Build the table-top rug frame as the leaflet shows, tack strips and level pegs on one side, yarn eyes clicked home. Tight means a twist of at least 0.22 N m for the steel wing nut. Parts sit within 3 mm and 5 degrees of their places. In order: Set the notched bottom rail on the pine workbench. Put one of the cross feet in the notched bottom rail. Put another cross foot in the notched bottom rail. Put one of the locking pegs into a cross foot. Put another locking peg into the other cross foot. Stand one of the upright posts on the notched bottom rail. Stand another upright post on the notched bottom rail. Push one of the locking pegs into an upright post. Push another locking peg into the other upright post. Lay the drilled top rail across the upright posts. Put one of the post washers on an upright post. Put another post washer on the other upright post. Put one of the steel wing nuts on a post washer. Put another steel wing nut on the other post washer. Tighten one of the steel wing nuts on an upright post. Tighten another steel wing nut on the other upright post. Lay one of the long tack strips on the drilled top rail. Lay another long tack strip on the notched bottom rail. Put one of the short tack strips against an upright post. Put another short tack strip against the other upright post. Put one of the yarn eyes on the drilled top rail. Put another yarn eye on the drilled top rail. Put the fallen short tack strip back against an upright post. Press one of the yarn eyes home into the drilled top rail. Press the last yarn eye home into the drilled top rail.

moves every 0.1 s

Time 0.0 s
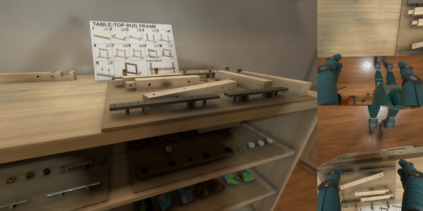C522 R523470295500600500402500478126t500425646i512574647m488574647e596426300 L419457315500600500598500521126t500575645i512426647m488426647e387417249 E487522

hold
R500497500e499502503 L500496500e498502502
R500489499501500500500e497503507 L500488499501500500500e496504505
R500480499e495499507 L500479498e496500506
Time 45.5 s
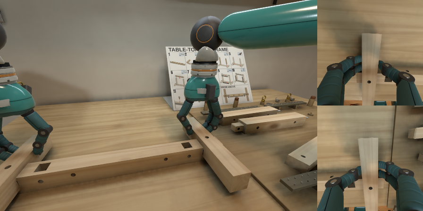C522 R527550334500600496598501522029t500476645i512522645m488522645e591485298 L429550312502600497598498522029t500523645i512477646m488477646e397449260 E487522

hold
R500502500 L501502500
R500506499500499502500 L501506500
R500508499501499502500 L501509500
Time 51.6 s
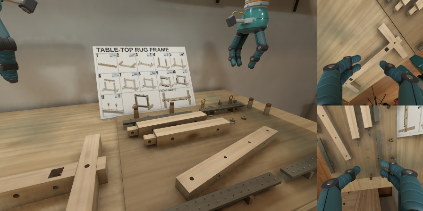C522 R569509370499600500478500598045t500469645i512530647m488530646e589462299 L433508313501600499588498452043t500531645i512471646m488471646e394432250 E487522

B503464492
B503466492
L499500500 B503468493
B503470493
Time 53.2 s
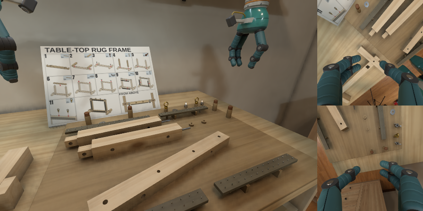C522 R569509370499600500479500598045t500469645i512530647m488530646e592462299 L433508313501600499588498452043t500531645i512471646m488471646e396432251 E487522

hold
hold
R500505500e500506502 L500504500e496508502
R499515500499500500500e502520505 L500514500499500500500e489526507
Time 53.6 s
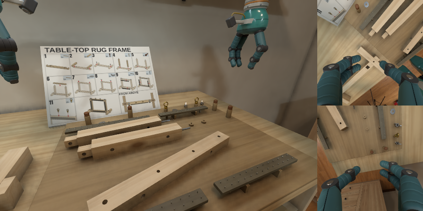C522 R569509370499600500478500598045t500469645i512530647m488530646e592463299 L433508313501600499588498452043t500531645i512471646m488471646e395433251 E487522

R499526500498500500500e506534509 L500524501498500500500e483542511
R500530501498500499500e509540509 L499529501498500500500e481550511
R501525501e510539508 L499525500e482549508
R500517500e509533506 L500518500e486541506
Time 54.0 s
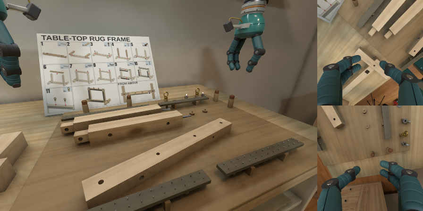C522 R569512371500600497478503598045t500469645i512530647m488530646e595468304 L433510314501600496588497452043t500531645i512471646m488471646e387441257 E487522

R500516499e507532505 L501517499e489538506
R499515500e505530505 L501516500e491536505
R500516500501500501500e505530505 L500517500e492537505
R499516500e503529504 L500517500501500500500e493536504
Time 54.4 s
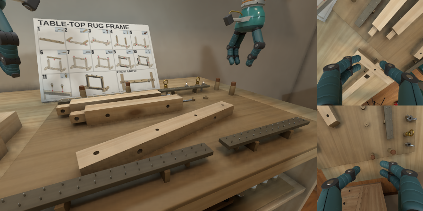C522 R569507372499600498479501598045t500469645i512530647m488530646e597470307 L433506316501600497588497452043t500531645i512471646m488471646e383446261 E487522

R500514500e501525504 L500515500e494533504
R500513500e500525504 L500514500e496533505
R500511500501500500500e500525504 L500512500501500500500e497535505
Re499519504 L500506500e498530505
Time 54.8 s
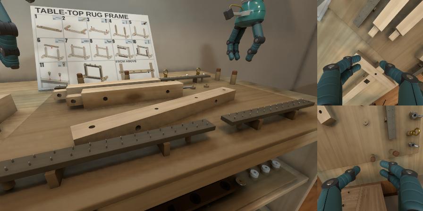C522 R568504373499600499478501598045t500469645i512530647m488530646e597473310 L433503317502600498588498452043t500531645i512471646m488471646e380453264 E487522

R500499500 L500500500e500518504
hold
hold
hold
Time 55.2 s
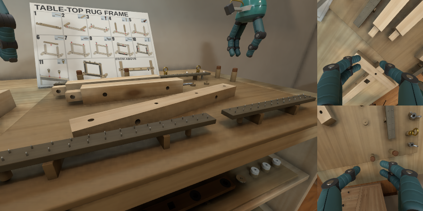C522 R568501374499600500479500598045t500469645i512530647m488530646e597472311 L433500317501600499588498452043t500531645i512471646m488471646e380455265 E487522

hold
R496512501500491500500t500505500i500495500m500495500e503499498 L502503512500506501500t500496500i500504500m500505500
R493521501500484500500e506498496 L504504526500512501500
R495516501500489500500t500505500i500495500m500495500e505500496 L507505538500517500500t500496500i500504500m500505500
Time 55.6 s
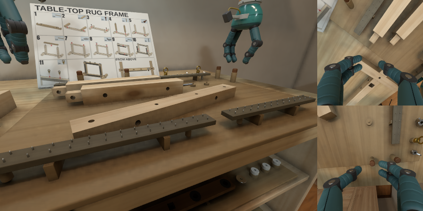C522 R567507374499600500465500594037t500473645i512526646m488526646e598472310 L434502324501600498581498442036t500527645i512474646m488475646e383456269 E487522

R499506501t500505500i500495500m500495500e502500499 L508507545501520500500t500496500i500504500m500504500
Rt500505499i500496499m500496499 L508506548501522500500t500496499m500503499
R500500500t500520493i500485496m500485496 L508506549501523500500t500481494i500515496m500515496
Rt500507498i500495499m500495499 L509506549501522500500t500495499i500504499m500504499
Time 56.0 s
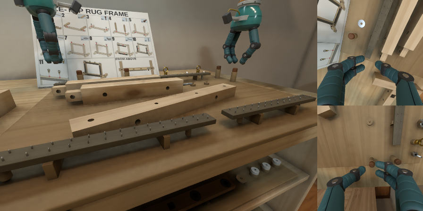C522 R566507374499600500464500593014t500486642i512517645m488517645e598472310 L437504345501600498558498419015t500516642i512483645m488484645e397458281 E487522

Rt500516494i500487496m500487496 L509506547502521500500t500483494i500514496m500514496
Rt500490504i500506502m500507502 L507505541502519500500t500509503i500494502m500493502
L505504531501515500500
Ri500509503m500509503 L503502518501508501500t500512504
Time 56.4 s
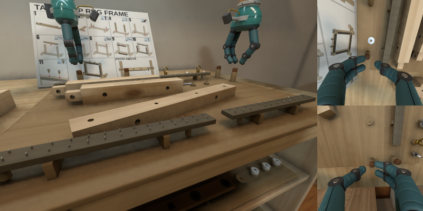C522 R566507374499600500464500593023t500480645i512519646m488520646e598472310 L440506361500600499536499407023t500520644i512480646m488480646e415458290 E487522

hold
L500500501501500500500
L499500500
R500502500 L500501500
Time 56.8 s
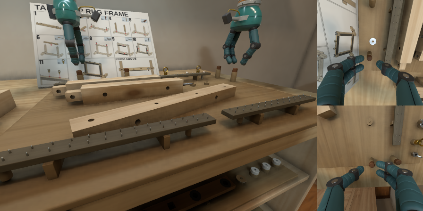C522 R566507374499600500464500593027t500477645i512522647m488522647e598472310 L440506362500600500536500407028t500523645i512478646m488478646e417458291 E487522

R500507501e502500498 L500508499
R500512502501499500500e504498498 L500515499501501499500
R501514502e504500498 L500516499
R500513501 L500514500
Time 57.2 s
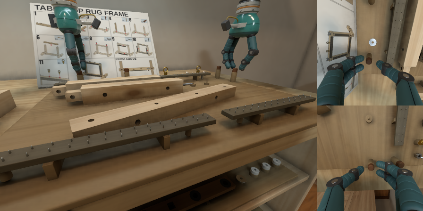C522 R566512375499600500464499593027t500477645i512522647m488522647e600472310 L440512361501600501535500406028t500523645i512478646m488478646e415461291 E487522

R500509500 L500510500
R500507500 L500508500
hold
hold
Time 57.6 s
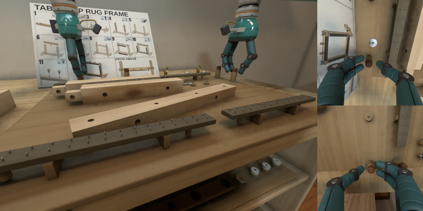C522 R566514375499600501464499593027t500477645i512522647m488522647e600473309 L440514361501600501535500406028t500523645i512478646m488478646e414462291 E487522

hold
Rt500505500i500495500m500495500 Lt500496500i500504500m500504500
hold
Rt500505500i500495500m500495500 Lt500496500i500504500m500504500
Rt500505500i500495500m500495500 Lt500496500i500504500m500504500
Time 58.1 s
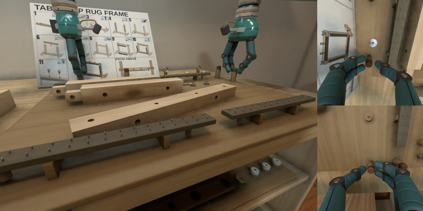C522 R566514375499600501464499593017t500483645i512517647m488517647e600473309 L440514361501600501535500406020t500519645i512482646m488482646e414462291 E487522

Rt500505500i500495500m500495500 Lt500496500i500504500m500504500
Rt500505500i500495500m500495500 Lt500496500i500504500m500504500
Rt500505500i500495500m500495500 Lt500496500i500504500m500504500
Rt500501500i500495500m500495500 Lt500496500i500504500m500504500
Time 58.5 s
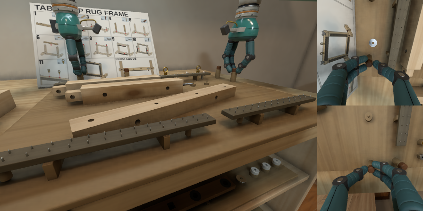C522 R566514375499600501464499593008t500487646i512512647m488512647e600473309 L440514361501600501535500406010t500514645i512487646m488487646e414462291 E487522

Rt500501499i500499499m500499499 Lt500496500i500504500m500504500
Rt500505497i500497498m500496498 Lt500501500i500504500m500499500
Rt500510496i500495497m500494497 Lt500499500i500501500m500501500
Rt500512495i500492497m500492497 Lt500494497i500503498m500504498
